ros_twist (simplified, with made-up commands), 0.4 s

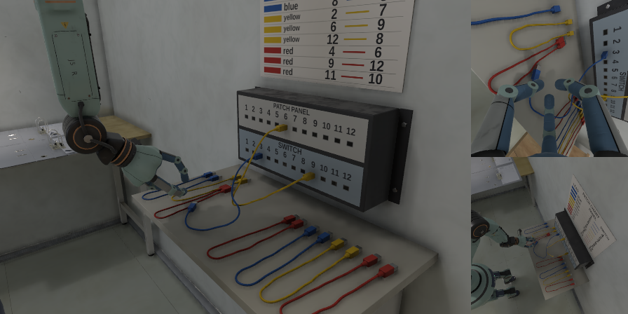R 455 156 79, 74 -3 -67, 42 -76 50, 22, tips 0 -19 147, 17 9 147, -16 9 147. Base. Camera 126 -531 414, 55 76 -34, 80 -59 -3

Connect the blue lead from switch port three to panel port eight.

twist: {linear: {x: -0.018, y: 0.006, z: -0.045}, angular: {x: 0.35, y: 0.05, z: 0.05}}
gripper: {position: 0.022}
thumb: {thumb_x: 0.000, thumb_y: 0.000, thumb_z: 0.000}
index: {index_x: 0.000, index_y: 0.000, index_z: 0.000}
middle: {middle_x: 0.000, middle_y: 0.000, middle_z: 0.000}
cmd_vel: {linear: {x: 0.000, y: 0.000}, angular: {z: 0.000}}
